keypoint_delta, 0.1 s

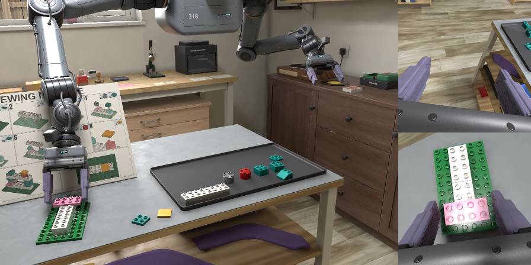R -338 426 795, 10 79 -61, -99 0 -16, 76. L 489 269 1393, 10 51 -85, -100 5 -8, 94. Base. Camera 471, -1 32 95, 100 3 0

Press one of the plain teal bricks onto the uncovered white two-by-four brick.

R501486500468500494532500505 L500500500 B500500500
